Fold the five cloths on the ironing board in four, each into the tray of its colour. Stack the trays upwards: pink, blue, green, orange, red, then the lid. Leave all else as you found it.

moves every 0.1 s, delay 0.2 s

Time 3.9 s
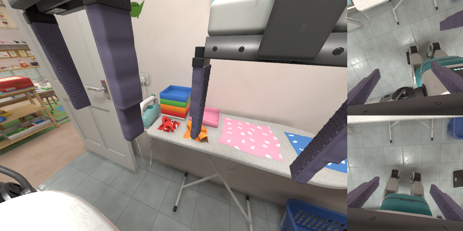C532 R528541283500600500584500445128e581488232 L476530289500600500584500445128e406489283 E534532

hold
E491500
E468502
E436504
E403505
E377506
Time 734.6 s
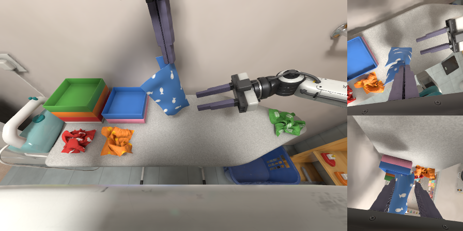C555 R525588323407537505499511401049e632543263 L501548323517598495595482474002e426506294 E500555

hold
hold
hold
hold
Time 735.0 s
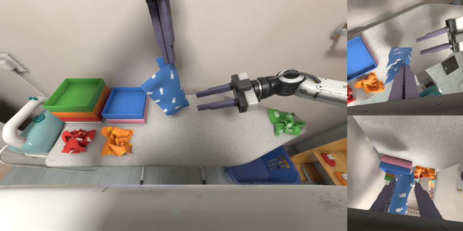C555 R525588323407537505499511401049e632543263 L501548323517598495595482474002e426506294 E500555

hold
hold
R495502500
R489505500
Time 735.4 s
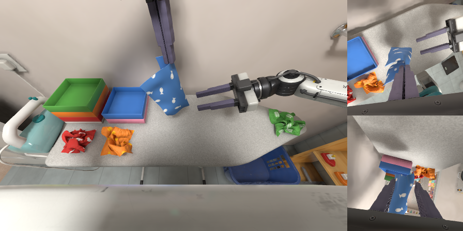C555 R525588323407537505499511401049e632543263 L501548323517598495595482474002e426506294 E500555

R485507501
R484507501
R483507502
R483507501
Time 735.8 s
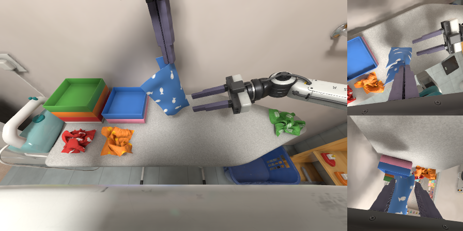C555 R518591324407537505499511401049e630544266 L501548323517598495595482474002e426506294 E500555

R485506501
R488505501
R493503500
hold
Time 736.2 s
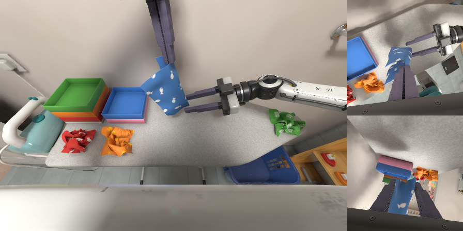C555 R512593324407537505499511401049e627546271 L501548323517598495595482474002e426506294 E500555

hold
R500500500
R500500500500500500487
hold
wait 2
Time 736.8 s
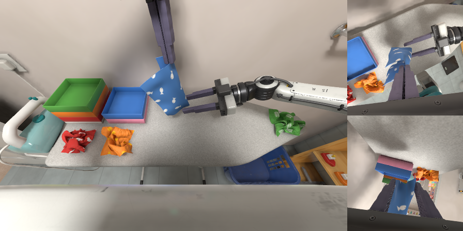C555 R512594324407537505499511401048e627546271 L501548323517598495595482474002e426506294 E500555

R500500500500500500485
hold
hold
hold
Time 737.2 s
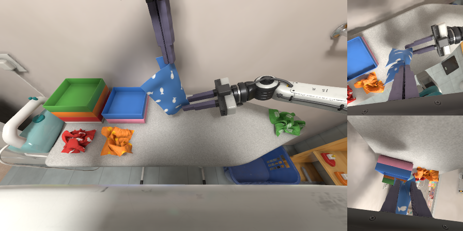C555 R512593324407537505499511401021e627546271 L501548323517598495595482474002e426506294 E500555

R500500500500500500490
R500500500500500500490
R500500500500500500495
R500500500500500500495
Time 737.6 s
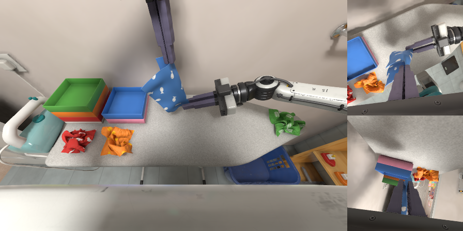C555 R512593324407537505499511401011e627546271 L501548323517598495595482474002e426506294 E500555

hold
hold
hold
hold
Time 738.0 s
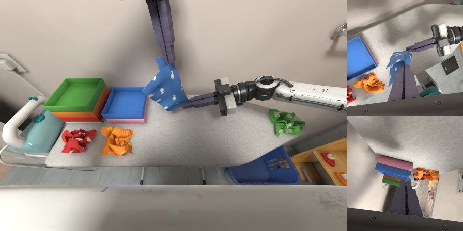C555 R512593324407537505499511401003e627546271 L501548323517598495595482474002e426506294 E500555

hold
hold
hold
hold
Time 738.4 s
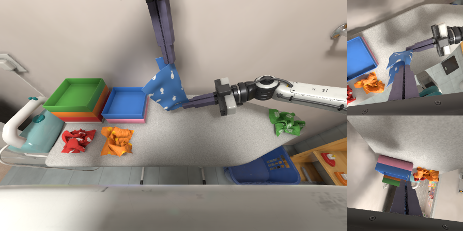C555 R512593324407537505499511401003e627546271 L501548323517598495595482474002e426506294 E500555

hold
hold
hold
hold
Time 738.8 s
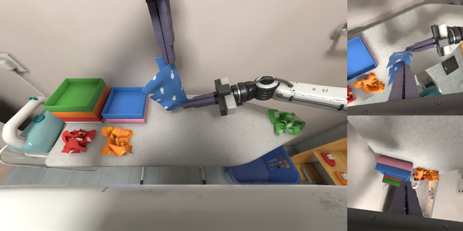C555 R512593324407537505499511401003e627546271 L501548323517598495595482474002e426506294 E500555

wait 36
R508496501497500496500
R516492501495501491500
R520488501495501488500e502468496
R521486499494500487500
R520483499493500486500
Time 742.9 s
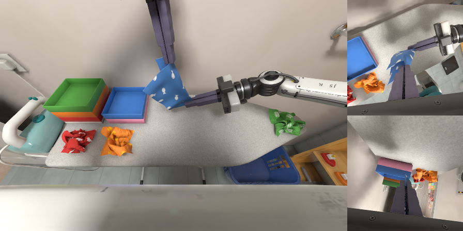C555 R517591324411545504498506400003e628538270 L501548323517598495595482474002e426506294 E500555

R520482500493500486500
R519481500497500485500
R517481500500499484500
R515480500501499484500
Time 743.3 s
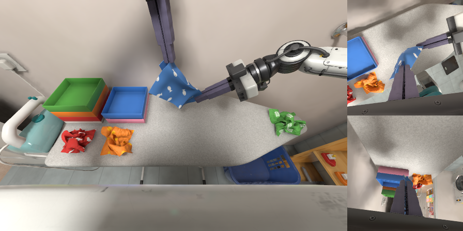C555 R526583324422562500498497400003e627525269 L501548323517598495595482474002e426506294 E500555

R514479500501499485500
R513479500501499486500
R510482500500499488500e490477502
R505489500500499493500e493485502
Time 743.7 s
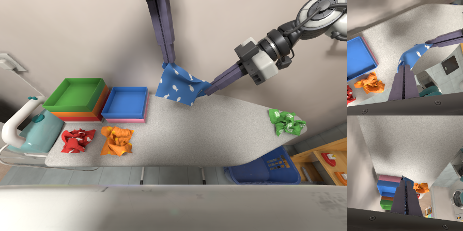C555 R533573324441580500499500400003e624514269 L501548323517598495595482474002e426506294 E500555

Re497494501
hold
L500500500
hold
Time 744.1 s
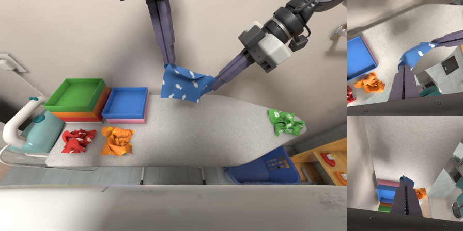C555 R534571324446584500500500400003e622511269 L501548323517598495595482474002e426506294 E500555

hold
L496496500500496500521
L492491500499493500527
L490488500499490499500
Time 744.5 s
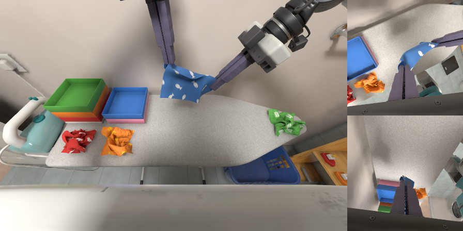C555 R534571324446584500500500400003e622511269 L500548323517598495595482475002e425506294 E500555

L490488501500487498534
L490489501500485499500
L490490501499484499506
L490493501498484499500
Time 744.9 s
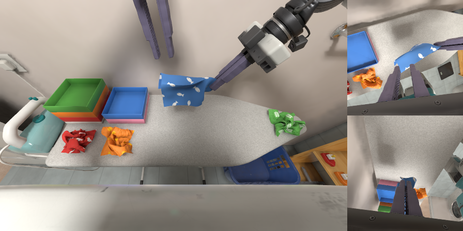C555 R534571324446584500500500400003e622511269 L496543323519598497598481492036e421504291 E500555

L490497500497484498503
L491500500496483498500
L491501500496483498503
L491502500495483497500
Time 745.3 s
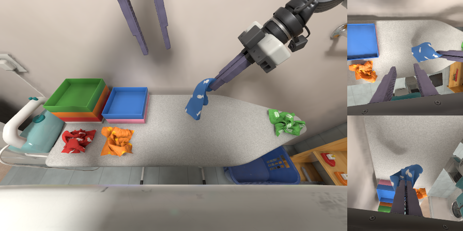C555 R534571324446584500500500400003e622511269 L491541323522597499596478520045e416503289 E500555

L491504501495483497504e487501494
L491505501495482497500
L491504501495482497503
L491505500495482497500
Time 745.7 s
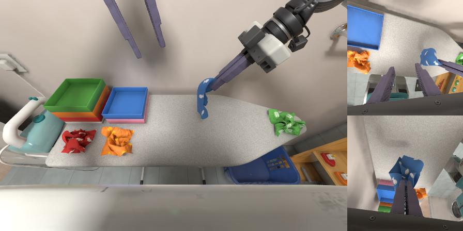C555 R534571324446584500500500400003e622511269 L487542323527596499586477546052e410504287 E500555

L492506501494482497503
L493507501494482497500
L493507501495482498503
L493507500495483498500
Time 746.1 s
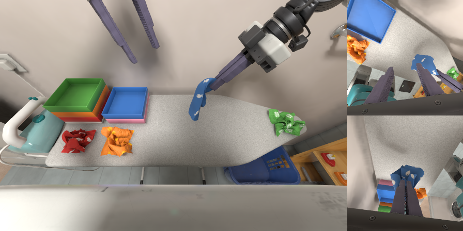C555 R534571324446584500500500400003e622511269 L484544324531595499571478567058e404506284 E500555

L493506500494483497500
L494507500493483496500e487503492
L495509500493484495500
L496509499493485495500
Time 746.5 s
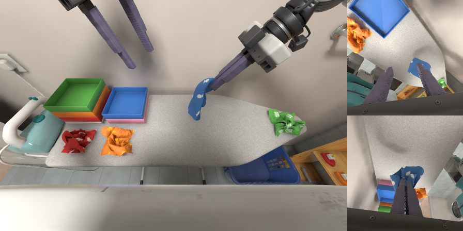C555 R534571324446584500500500400003e622511269 L481547324535594499549482585061e399508282 E500555

L496510500493485496500
L497510500493486496500
L497510500494487496500
L497510500494487496500
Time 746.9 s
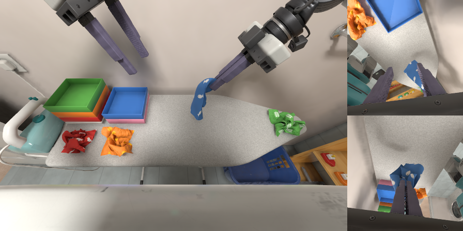C555 R534571324446584500500500400003e622511269 L479552324542591499527489596061e394511279 E500555

L498511500494487496500
L498511500495488496500
L498509500495490497500
L499505500497494498500
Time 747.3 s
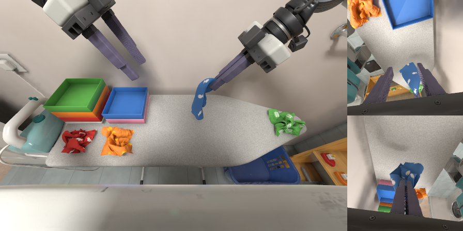C555 R534571324446584500500500400003e622511269 L478557324548588500505498600061e389515277 E500555

hold
hold
hold
hold
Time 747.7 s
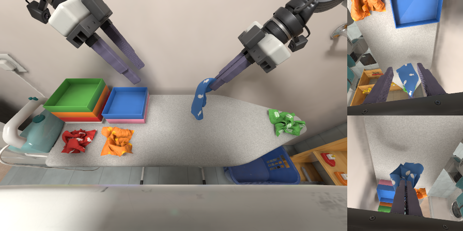C555 R534571324446584500500500400003e622511269 L478558324550587500499500600061e388516276 E500555

hold
hold
hold
hold
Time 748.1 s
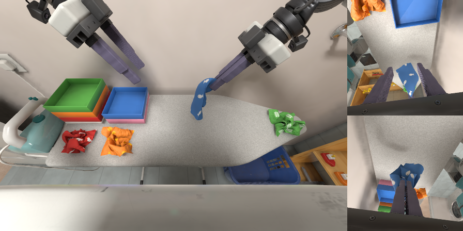C555 R534571324446584500500500400003e622511269 L478558324550587500499500600061e388515276 E500555

hold
hold
hold
hold
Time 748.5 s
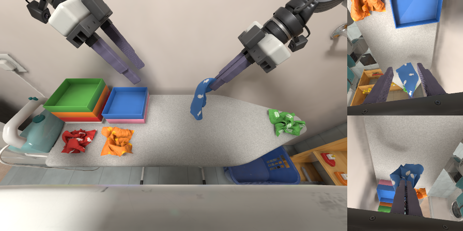C555 R534571324446584500500500400003e622511269 L478558324550587500499500600061e388515276 E500555

R491501502 L496501500
R482501503500500498500 L493503500
R477501504500500497500 L491505501
R476501504500500498500 L491507501
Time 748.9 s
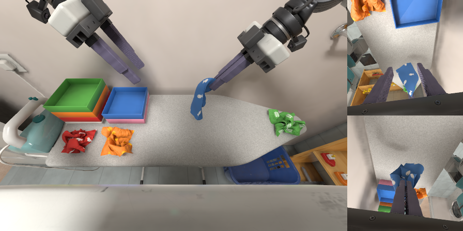C555 R532571325446584500500500400003e619509272 L477558324550587500499500600061e387516275 E500555

R476503504500500498500 L491509500
R475504504500500497500 L492510500
R473507504500500495500e472487516 L492513502500500501500e497502497
R472512504501500494500 L493516503
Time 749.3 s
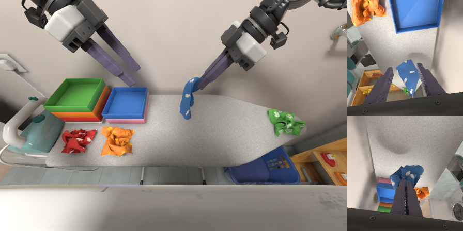C555 R521572326450586499500499400003e610506279 L473562324550587500499500600061e385518273 E500555

R480517503501500494500 L495519504500500501500
R491521502500500495500 L498522504500500502500
R503526501500500495500 L502524504500500503500
R512529500500500495500 L505524503500500504500
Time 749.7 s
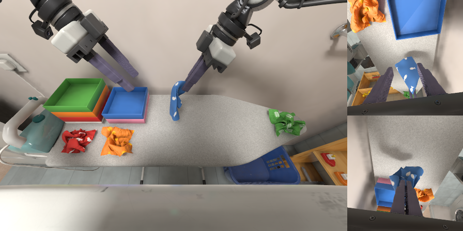C555 R512578328458591500501500400003e599503285 L471569325549587500499500600061e385521274 E500555

R518527499500500496500 L507522502500500504500
R522523500500500496500e506503498 L509518501501500504500
R524521500500500496500 L511516500500500504500
R525520500500500496500 L511515500500500504500
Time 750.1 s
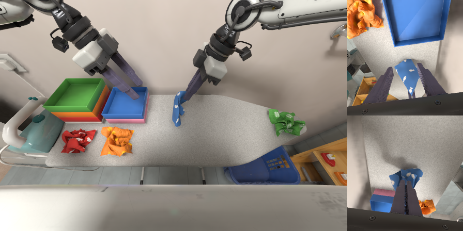C555 R517590328464593499501500400003e600505286 L473579326544590500500500600061e387522277 E500555

R524521500500500495500 L512515501500500504500e513495511
R523521500500500495500e510512500 L512515502500500505500
R521520500500500496500e512515500 L512515503500500504500
R521520500500500496500e511515500 L513516503500500504500
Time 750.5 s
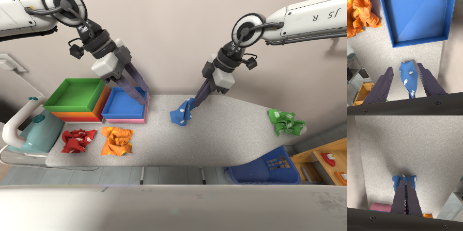C555 R527599328470595500501500400003e604508285 L478586326538593500500501600061e393520283 E500555

R519518500500500496500e510514499 L514516502501500505500
R518516500500500496500e508512499 L514516501501500505500
R518514500500500497500e509512498 L513516500500500505500
R515511500500500497500e509512498 L512515500500500504500
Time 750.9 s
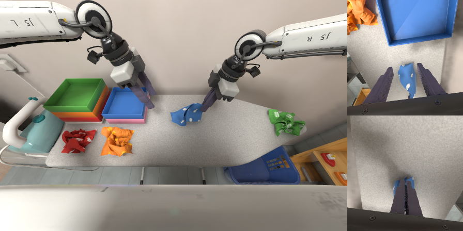C555 R536607328476597499501500400003e608515285 L484593328531595500500500600061e401520288 E500555

R509507500e505507499 L508509500500500503500
Re502504500 L502503500
R500500500
hold
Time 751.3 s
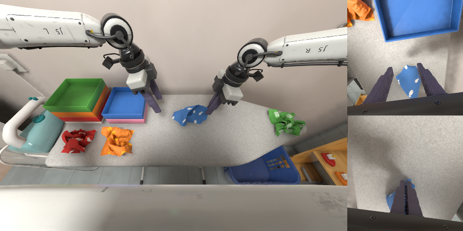C555 R541611328479598499501500400003e611518285 L488598328525597500500500600061e406520292 E500555

hold
hold
R496485500 L500497500500500496500
R493470499501500501500 L499495499500499493496
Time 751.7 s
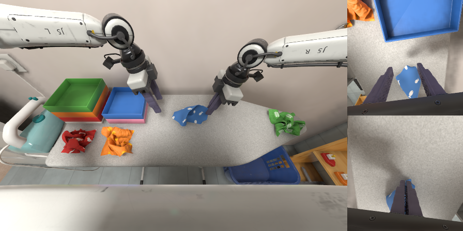C555 R541611328479598499501499400003e611519285 L488598327526597500500500600061e406520292 E500555

R490461499501501502500 L497494497500499491500
R489459498e497482494 L498493497501500490494
R486456498500500502500e494481495 L498492498501500488500
R484454498e494482496 L497491498500500486500
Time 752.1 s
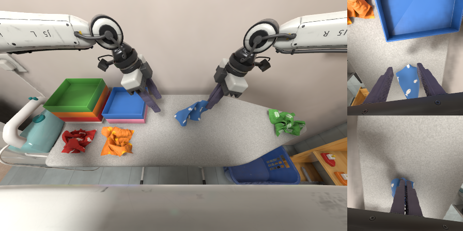C555 R537593327477597501500501400003e611512282 L487595327540592501499499600055e398523287 E500555

R483452498499500502500e492482497 L496489498500500484500
R481451498499500503500e490482497 L496489497499500482496
R480452497500500503500e489483497 L496488498499501482500
R482453497500500502500e489484498 L496488498500501482500
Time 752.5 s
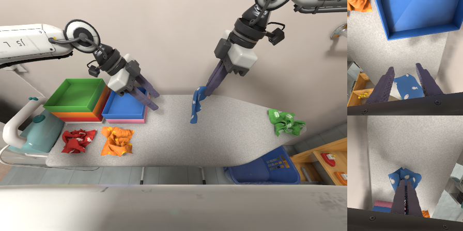C555 R529572326473596500500500400003e607504280 L485590326561579501499500600051e387530279 E500555

R485458497500500502500e489485498 L496488498500500482500
R488463497500500502500e490487497 L496490497500500482500
R491468497e491489498 L496490498500500483500
R492471498500500501500e492490498 L495491498500500484500
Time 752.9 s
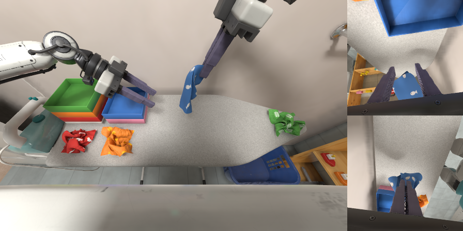C555 R523554325471596501500501400003e603497279 L484585325580560501499500600051e379539270 E500555

R494476498500500501500e493492498 L496492498500500485500
R496481498e495494498 L496493498500500487500
R498489499e497496499 L498495499500500493500
hold
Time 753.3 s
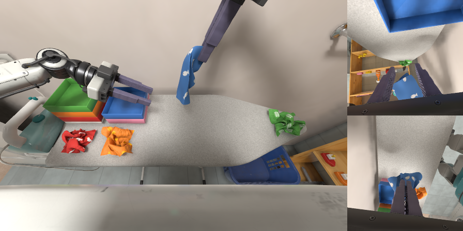C555 R521544324470595501500501400003e600494278 L482582324590543501499500600051e375545264 E500555

R500500501500500501500
L500501500
hold
hold
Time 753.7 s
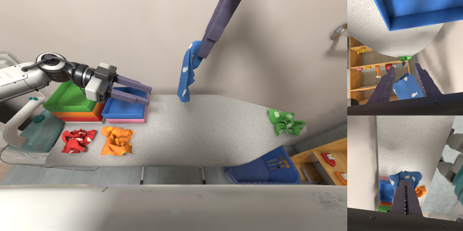C555 R520544324469595501500501400003e600494278 L482582324591542501499500600051e375545264 E500555

hold
hold
hold
hold
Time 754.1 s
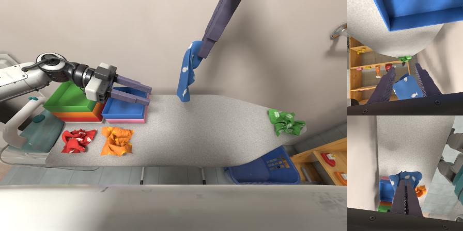C555 R520544324469595501500501400003e600494278 L482582324591542501499500600051e375545264 E500555

L500500500500500499500
hold
hold
hold
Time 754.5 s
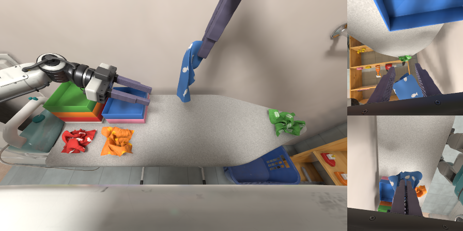C555 R520544324469595501500501400003e600494278 L482582324591541501499500600051e375546264 E500555

hold
hold
hold
hold
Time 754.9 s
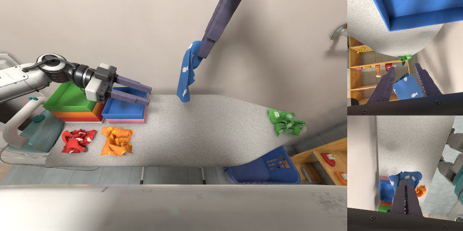C555 R520544324469595501500501400003e600494278 L482582324591541501499500600051e375546264 E500555

hold
hold
hold
hold
hold
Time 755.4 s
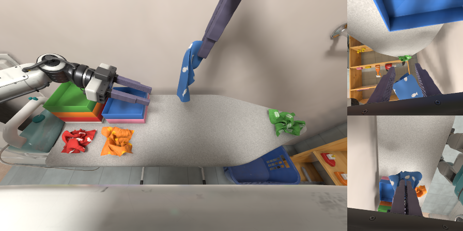C555 R520544324469595501500501400003e600494278 L482582324591542501499500600051e375546264 E500555

hold
R500500500498505500500
R501500500496509501500
R501499500495511502500
R501499500495513502500
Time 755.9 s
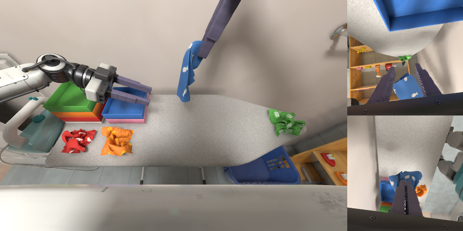C555 R521544324468595500491497400003e600494278 L482582324591541501499500600051e375546264 E500555

R501499500495513502500
R500500499495513502500
R501500500494514502500
R501499500494514502500
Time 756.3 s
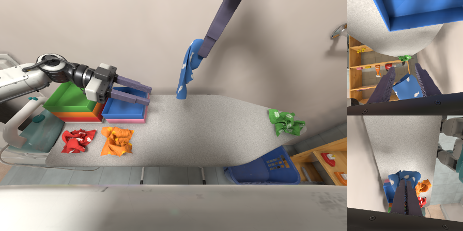C555 R521544324465594499471488405003e601494277 L482582324591541501499500600051e375546264 E500555

R501499500494515502500e501496495
R501499500495515502500
R501499500494515502500
R501499500494515502500
